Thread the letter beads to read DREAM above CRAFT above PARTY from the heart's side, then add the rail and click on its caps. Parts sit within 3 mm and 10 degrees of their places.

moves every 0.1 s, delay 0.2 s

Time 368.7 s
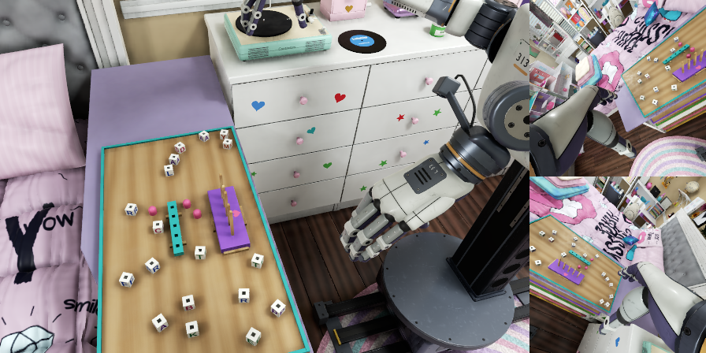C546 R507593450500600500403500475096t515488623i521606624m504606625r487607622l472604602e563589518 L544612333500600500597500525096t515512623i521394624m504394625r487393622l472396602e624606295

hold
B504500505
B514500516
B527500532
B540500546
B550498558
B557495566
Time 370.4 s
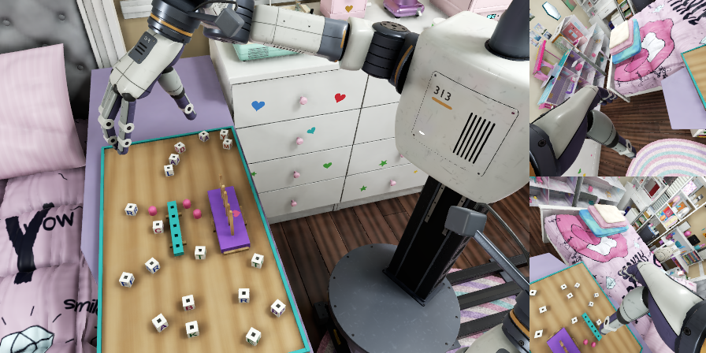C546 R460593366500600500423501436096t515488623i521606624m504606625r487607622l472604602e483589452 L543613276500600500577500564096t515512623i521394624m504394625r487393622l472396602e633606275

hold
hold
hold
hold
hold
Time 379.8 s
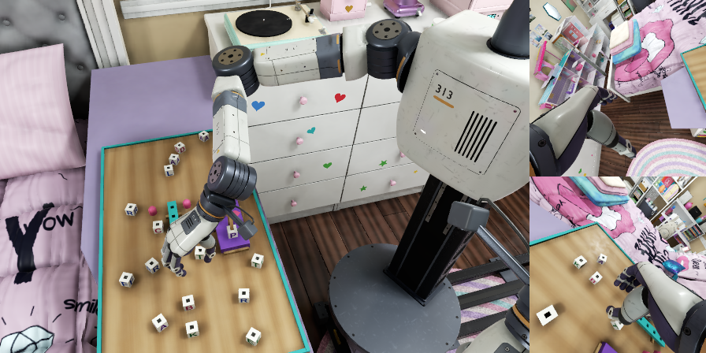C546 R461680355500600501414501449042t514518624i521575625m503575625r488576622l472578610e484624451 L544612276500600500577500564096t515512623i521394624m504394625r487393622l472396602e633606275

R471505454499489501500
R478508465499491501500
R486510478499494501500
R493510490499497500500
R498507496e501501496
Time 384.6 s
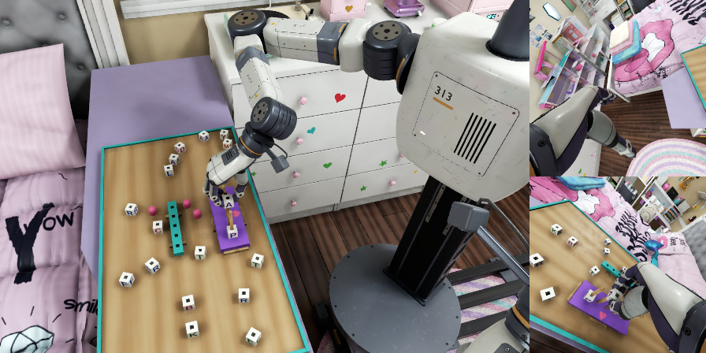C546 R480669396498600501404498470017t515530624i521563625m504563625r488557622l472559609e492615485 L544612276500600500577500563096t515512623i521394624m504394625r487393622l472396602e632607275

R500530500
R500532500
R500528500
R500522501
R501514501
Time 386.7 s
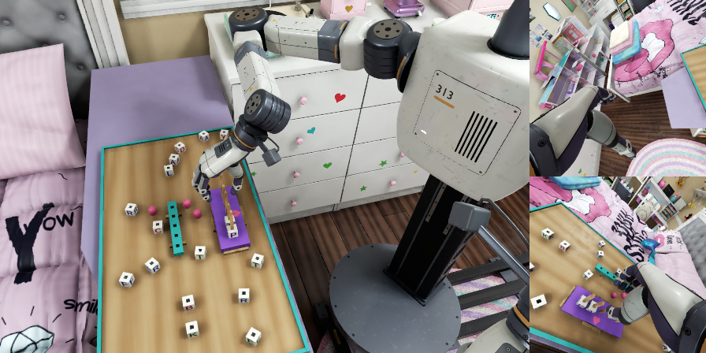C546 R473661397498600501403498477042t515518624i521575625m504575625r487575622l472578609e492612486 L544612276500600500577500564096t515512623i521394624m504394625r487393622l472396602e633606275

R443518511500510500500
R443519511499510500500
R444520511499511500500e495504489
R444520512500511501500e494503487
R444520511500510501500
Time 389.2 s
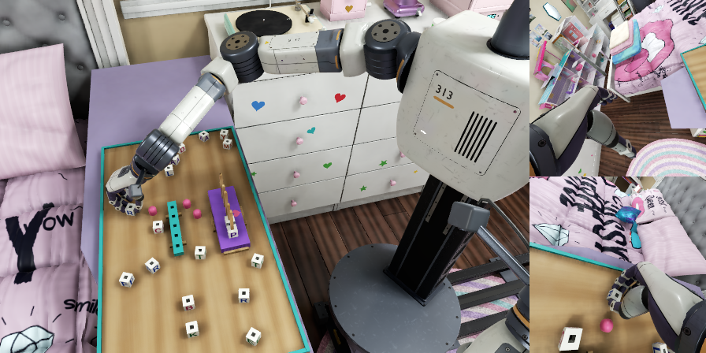C546 R417691408500600500401500515017t515531624i521564625m504564625r487558622l472561609e488623472 L544612276500600500577500563096t515512623i521394624m504394625r487393622l472396602e633606275

R511479499500499500500
R526477498500496500500
R541481496500493500500e506487523
R550489496500491500500
R552493495500491500500
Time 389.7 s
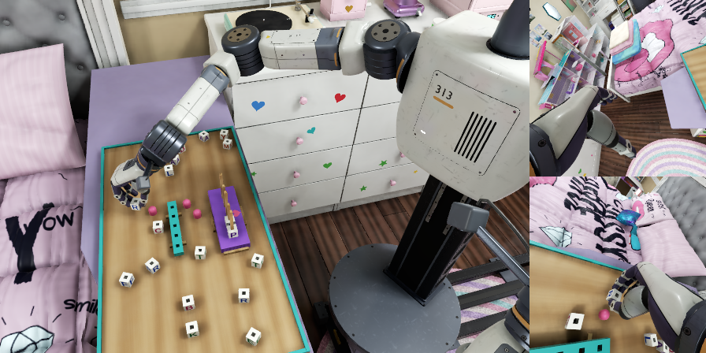C546 R427683407499600500401499510017t515531624i521563625m504563626r487558622l472560609e489619478 L544612276500600500577500563096t515512623i521394624m504394625r487393622l472396602e633606275

R553493495500491500500
R553488495500490500500
R551480496500490500500
R548475496500490500500
R545469495500490500500
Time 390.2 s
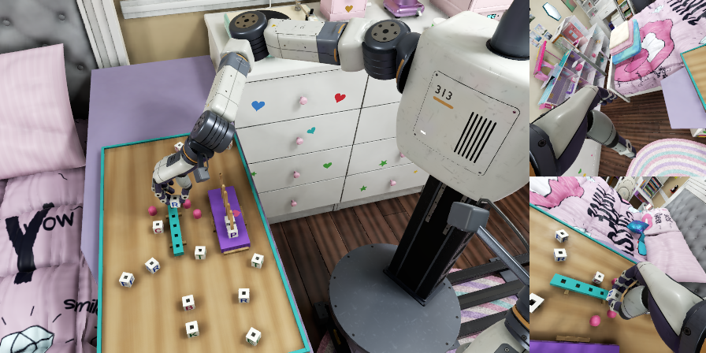C546 R452677405498600500400498494017t515531624i521563625m504563626r487558622l472560609e494616488 L544612276500600500577500563096t515512623i521394624m504394625r487393622l472396602e633606275

R543467496500491499500
R541468496500491499500
R539474496500491499500
R529487497500493500500
R519500498501496500500
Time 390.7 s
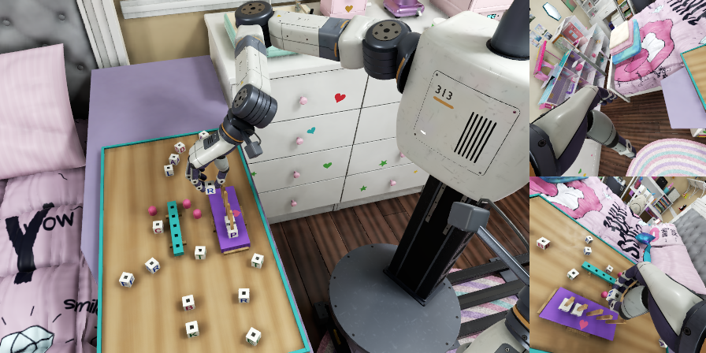C546 R474662403498600499402497478017t515531624i521563625m504563626r487558622l472560609e496612493 L544612276500600500577500563096t515512623i521394624m504394625r487393622l472396602e633606275

R509507499
R503507499500499499500
hold
hold
hold
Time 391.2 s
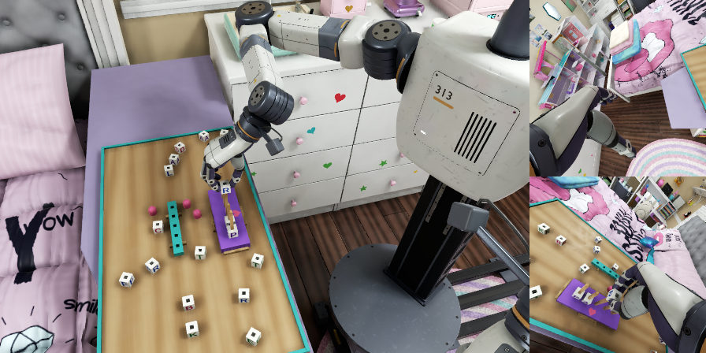C546 R479664403498600499403498474017t515531624i521563625m504563626r487558622l472560609e496612493 L544612276500600500577500563096t515512623i521394624m504394625r487393622l472396602e633606275

R500502500501499500500
R500504500501498500500
R501505500
R500506500
R500508500e500500499
R500510500e499498499
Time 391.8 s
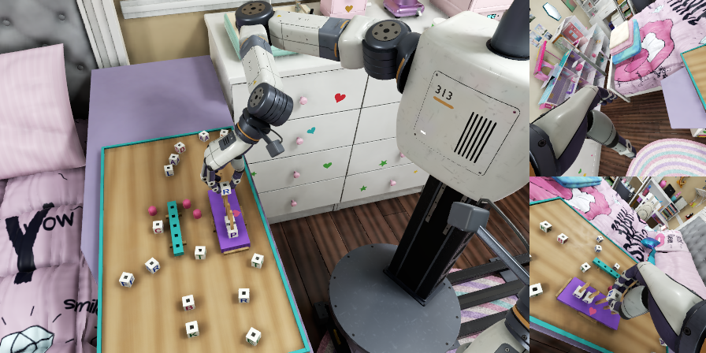C546 R479665403498600500404498473017t515531624i521563625m504563626r487558622l472560609e496613493 L544612276500600500577500563096t515512623i521394624m504394625r487393622l472396602e633606275

R500515500e500503498
R500521500e500507498
R500527500e500509497
R500531500e499509496
R500530500e499508496
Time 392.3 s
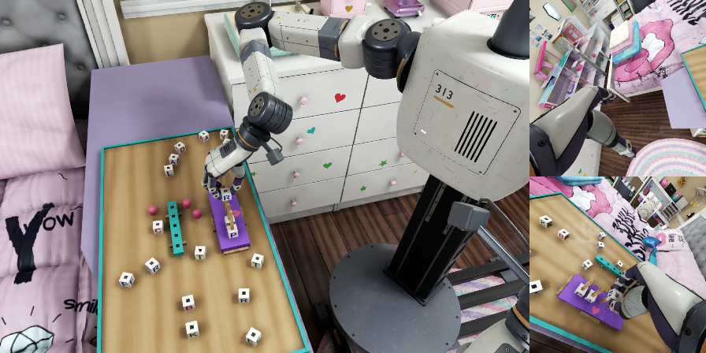C546 R479672403498600500404498473017t515531624i521563625m504563626r487558622l472560609e496615492 L544612276500600500577500563096t515512623i521394624m504394625r487393622l472396602e633606275

R500526500
R500520500
R500514500
R500507500500500501500
Rt500510498i500493498m500495498
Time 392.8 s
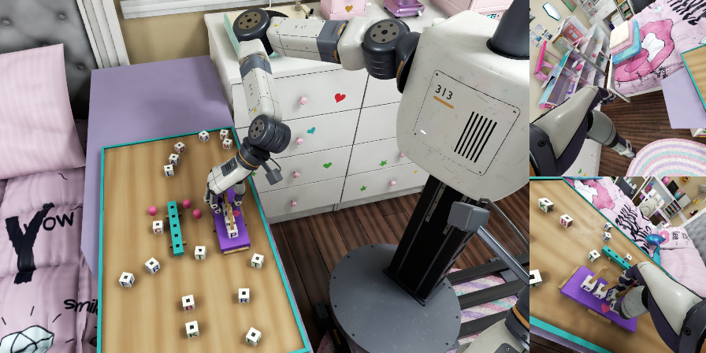C546 R479685403498600500404498473017t515531624i521563625m504563626r487558622l472560609e495618491 L544612276500600500577500563096t515512623i521394624m504394625r487393622l472396602e633606275

hold
hold
hold
R500501500t500506498i500497499m500498499
Rt500500499i499500500m500499500
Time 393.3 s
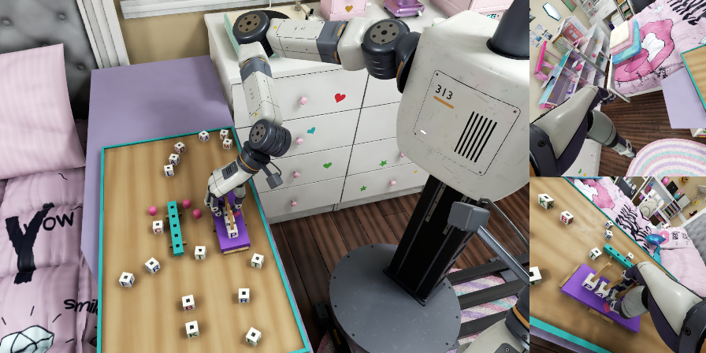C546 R479687403497600500404497473018t514530624i521563625m504563625r487558622l472560609e495619490 L544612276500600500577500563096t515512623i521394624m504394625r487393622l472396602e633606275

Rt500498500i500502500m500502500r500502500l500502500
R500498500500499500500t500496500i500504500m500504500r500505500l500505500
R500486500500495500500t500490500i500511500m500509500r500511500l500516500
R500471500500491500500t501489500i500511500m500511500r500516500l500515500
R500456500500486499500t501493500i500507500m500508500
R501449498500482499500l500504500
R506447490500480499500l500502500
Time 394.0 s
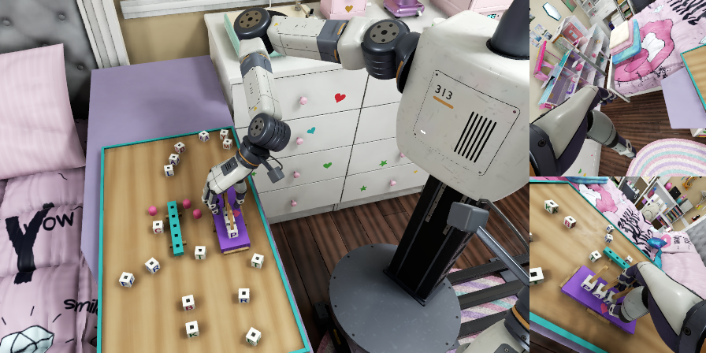C546 R479679403497600500407498465040t515519624i521574625m504574625r487572622l472575609e497614495 L544612276500600500577500563096t515512623i521394624m504394625r487393622l472396602e633606275

R513452480500480499500
R520468466501480499500
R526486456501480500500e478504466
R529501451500480500500e477509458
R529510452500480499500e480511456
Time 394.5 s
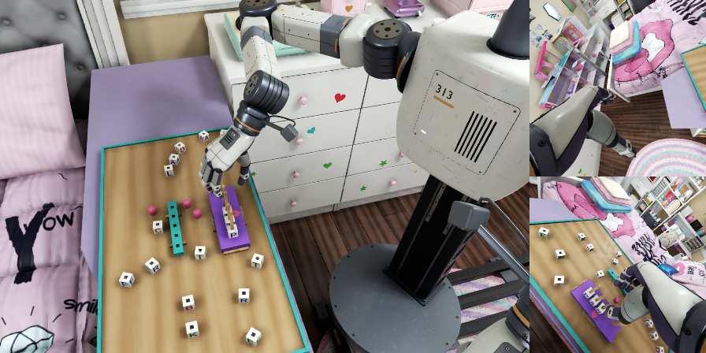C546 R485658393499600500424499435042t515518624i521575625m504576625r487576622l472578609e494611490 L544612276500600500577500564096t515512623i521394624m504394625r487393622l472396602e633606275

R525524458500480499500e485515463
R521536466500480499500e491518471
R513547479499481499500e498519487
R506549491499482499500
R501543499499486500500
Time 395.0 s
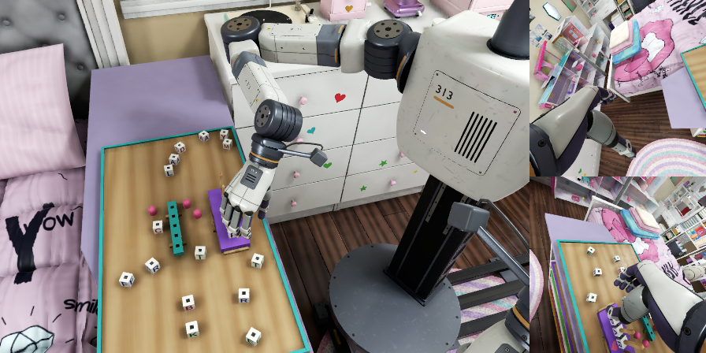C546 R497668372500600501450501413042t515518624i521575625m504576625r487576622l472578609e487618474 L544612276500600500577500564096t515512623i521394624m504394625r487393622l472396602e633606275

R499531501500490500500
R499518501500495500500
R500509500
R500504501
hold
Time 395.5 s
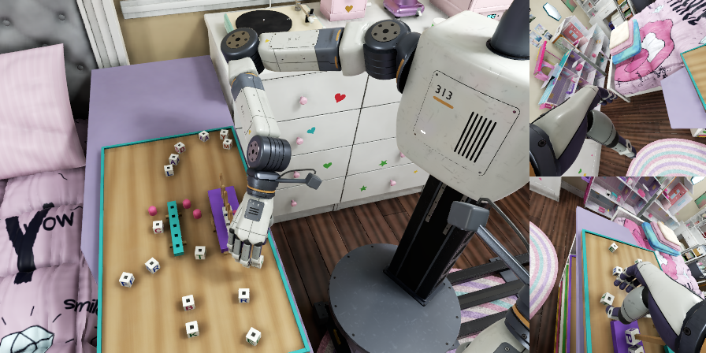C546 R498684371500600501467500405042t515518624i521575625m504576625r487576622l472578609e489622474 L544612276500600500577500563096t515512623i521394624m504394625r487393622l472396602e633606275

hold
hold
R500509500t500506500i500494500m500494500r500493500l500495500
R500518501500501500500t500512500i500488500m500488500r500487500l500489500
R500519501t500512500i500488500m500488500r500487500l500489500
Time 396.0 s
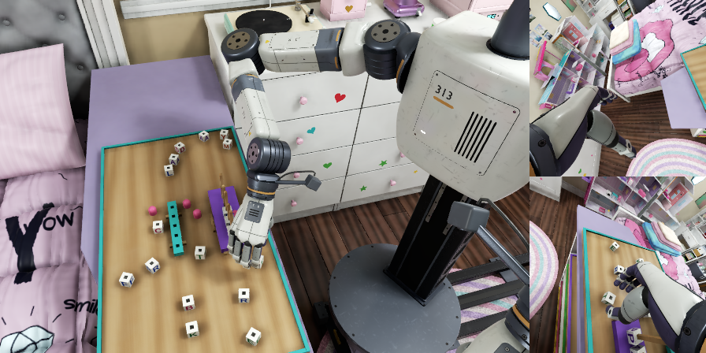C546 R498685371500600500467500406042t515518624i521575625m504575625r487576622l472578609e489623475 L544612276500600500577500563096t515512623i521394624m504394625r487393622l472396602e633606275

R500513500t500502500i500499500m500499500r500494499
R500506500t500506498i500497499m500498499r500497499l500495500
R500503500t501511497i500494498m500497499r500496500l500495500
Rt501513497i500492498m500495499r500499500l500498500
R500498500500501500500r500497500l500497500
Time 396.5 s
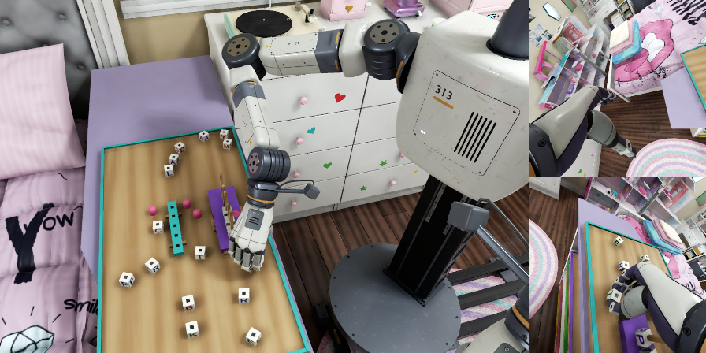C546 R498691371500600500466500406020t515530624i521565625m504565625r487563621l472565609e489626474 L544612276500600500577500563096t515512623i521394624m504394625r487393622l472396602e633606275

R500486500500505500500i500493498
R500472500499509500500m500496498
R500457500499514500500e496485498
R500448500500518500500
R499443501500520501500
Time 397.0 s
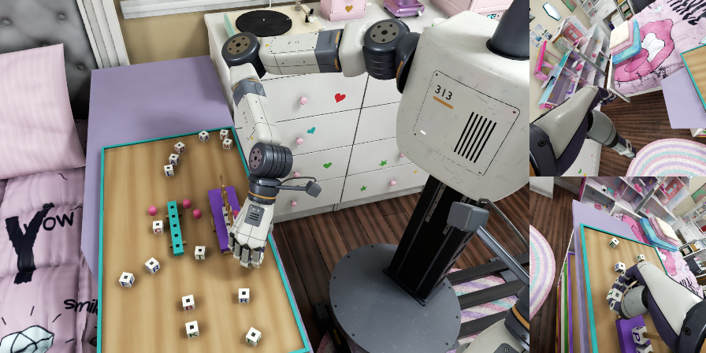C546 R498684371500600500458500409018t515531624i521564625m504564625r487559621l472561609e489623474 L544612276500600500577500563096t515512623i521394624m504394625r487393622l472396602e633606275

R497444505500520501500
R490452518500520500500
R483463531500520500500
R477480543500520500500
R474494548500520500500
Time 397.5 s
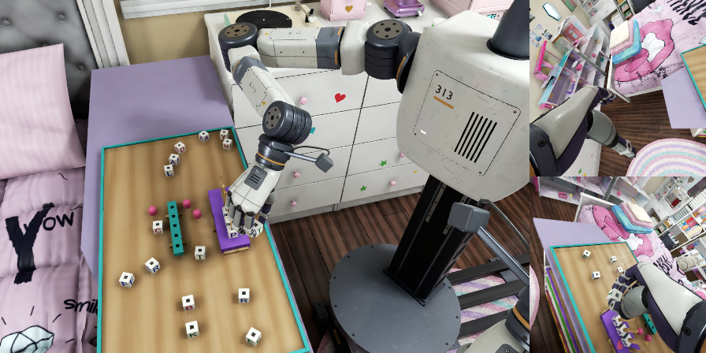C546 R495658376499600499430498428018t515531624i521564625m504564625r487559621l472561609e488614476 L544613276500600500577500564096t515512623i521394624m504394625r487393622l472396602e633606275

R473502551501520500500
R473506550501520500500
R474512547500520500500
R478518541500518501500
R485521528500514501500
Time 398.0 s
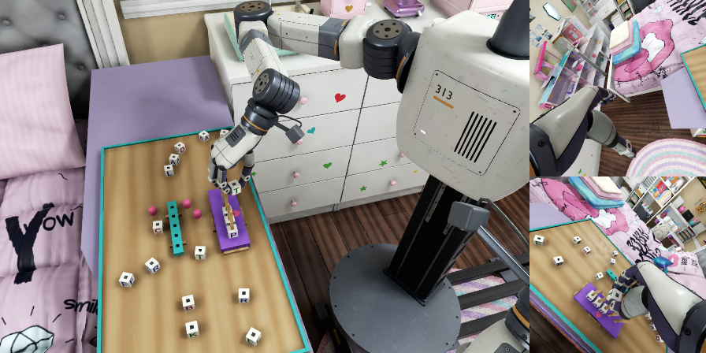C546 R482657400499600499410499457018t515531624i521564625m504564625r487559621l472561609e498610496 L544612276500600500577500563096t515512623i521394624m504394625r487393622l472396602e633606275

R492520515500510500500
R497515504500505500500
R499509501
R500504500
hold
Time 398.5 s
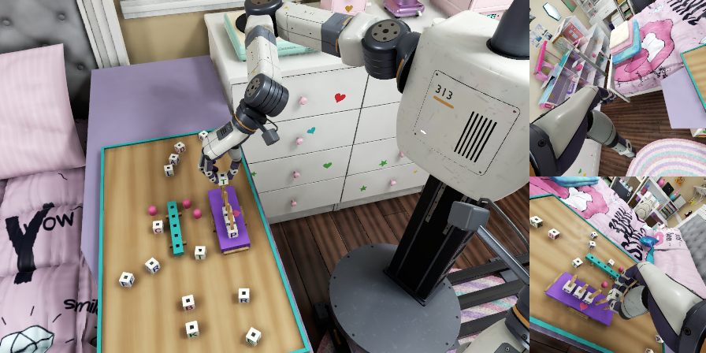C546 R477665410498600499404498474018t515531624i521564625m504564625r487559621l472561609e501610501 L544612276500600500577500564096t515512623i521394624m504394625r487393622l472396602e633606275

R500500500
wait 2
R500502500500500499500
R500504500501500498500
R500506500
R500506500
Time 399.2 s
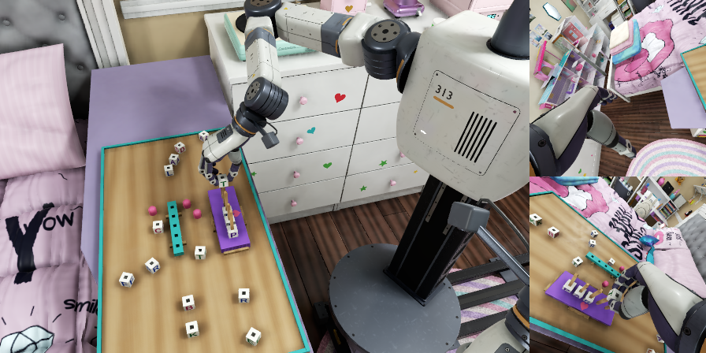C546 R477667410499600500404499474018t515531624i521564625m504564625r487559621l472561609e501610500 L544612276500600500577500563096t515512623i521394624m504394625r487393622l472396602e633606275

R500509500
R500513500
R500520500
R500527500e497502497
R500531501e497503496
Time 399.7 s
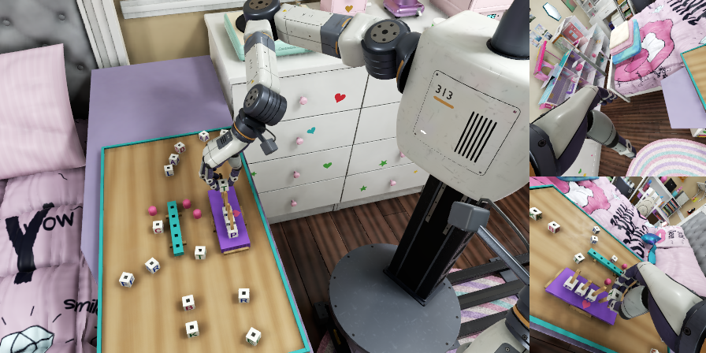C546 R477672410500600500404500474018t515531624i521564625m504564625r487559621l472561609e501612500 L544612276500600500577500563096t515512623i521394624m504394625r487393622l472396602e633606275

R500530500e497506496
R501526500e498509496
R500518500
R500509500
hold
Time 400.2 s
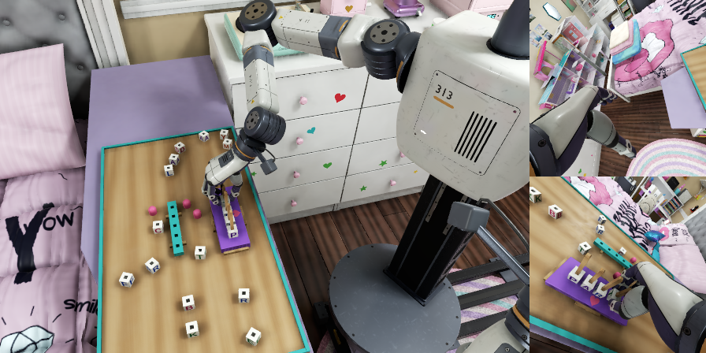C546 R477686410500600500404500474018t515531624i521564625m504564625r487559621l472561609e499615497 L544612276500600500577500563096t515512623i521394624m504394625r487393622l472396602e633606275

hold
hold
R500501500t500506499i500497500m500498500
Rt500499500i500499500m500499500
Rt500498500i500502500m500502500r500502500l500502500
R500498500t500496500i500504500m500504500r500505500l500505500
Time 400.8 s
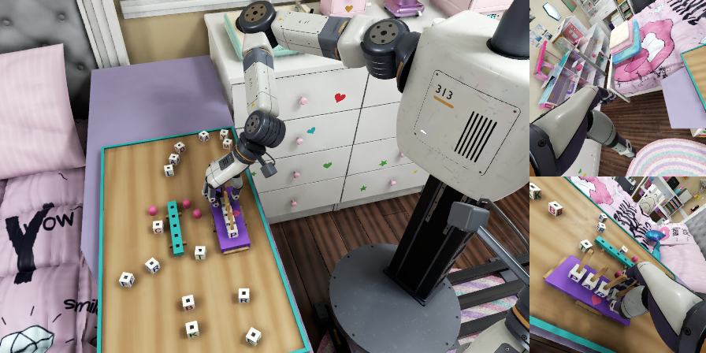C546 R477687410500600500404500474019t515531624i521564626m504565625r487559621l472561609e499615497 L544612276500600500577500563096t515512623i521394624m504394625r487393622l472396602e633606275

R500486500t500489500i500511500m500509500r500511500l499513500
R500472500m500509500l500511500
R500457500i500506500r500511500l501511500
R500449503r500508500
R499448512500502500500r500505500
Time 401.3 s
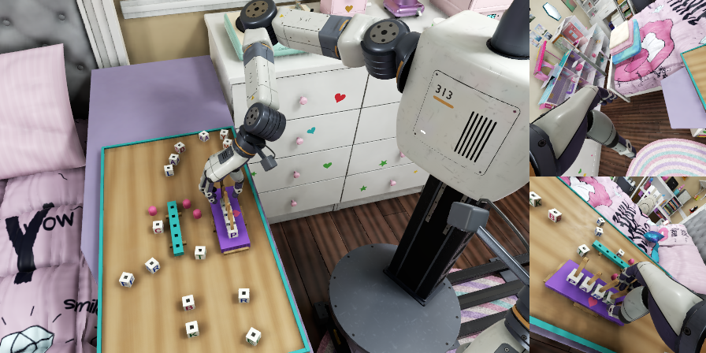C546 R477677410500600500403500474040t515519624i521575625m504575625r487571621l472574610e500612499 L544612276500600500577500563096t515512623i521394624m504394625r487393622l472396602e633606275

R498455525500505500500
R497475540500508500500
R496495550500509499500
R495510555500509499500
R495515555500508500500e545481532
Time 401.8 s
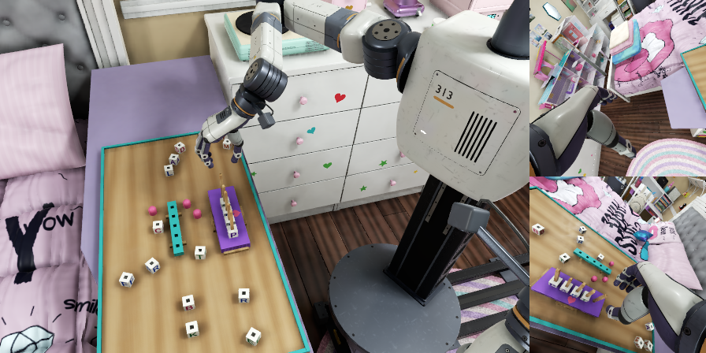C546 R476660424500600500401500483042t515518624i521575626m504575625r487576621l473577610e512603512 L544612276500600500577500563096t515512623i521394624m504394625r487393622l472396602e633606275

R495517555500509500500
R495517555500509500500
R496517556500509500500
R495516556500509500500
R496516556500509500500
